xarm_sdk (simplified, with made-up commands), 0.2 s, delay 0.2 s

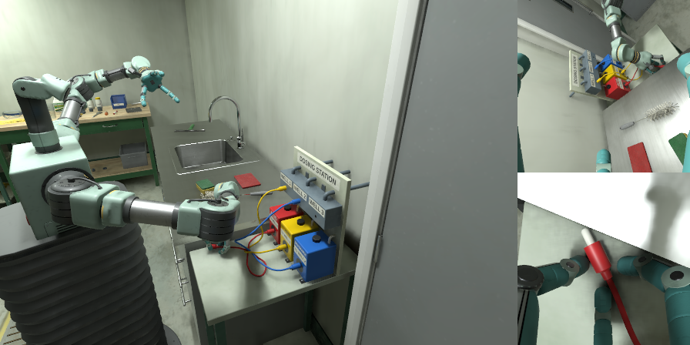R 433 -205 866, -18 12 -98, 88 -41 -22, 31, tips 0 -25 147, 20 12 146, -20 10 145. L 445 197 1391, 2 -93 -38, -89 16 -43, 142, tips 0 82 147, 71 -41 147, -71 -41 147. Base. Camera 51 -1006 1580, 54 73 -42, 80 -60 -2
right.set_servo_cartesian([433.0, -205.1, 866.4, -167.4, -1.7, 64.5])
right.set_gripper_position(187)
right.move_thumb(0.0, -24.8, 146.9)
right.move_index(20.3, 11.8, 145.9)
right.move_middle(-20.1, 10.5, 145.2)
left.set_servo_cartesian([444.5, 197.4, 1391.4, -130.9, -55.0, -143.5])
left.set_gripper_position(850)
left.move_thumb(0.0, 82.0, 146.6)
left.move_index(71.1, -41.0, 146.5)
left.move_middle(-71.1, -41.0, 146.5)
base.move(0.0, 0.0, 0.0)

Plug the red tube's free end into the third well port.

right.set_servo_cartesian([431.6, -204.9, 862.0, -167.1, -1.7, 64.6])
right.set_gripper_position(141)
right.move_thumb(0.0, -18.7, 146.9)
right.move_index(17.3, 10.6, 146.8)
right.move_middle(-18.1, 10.3, 147.2)
left.set_servo_cartesian([445.3, 197.1, 1391.2, -131.0, -55.1, -143.4])
base.move(-0.2, 0.0, 0.0)
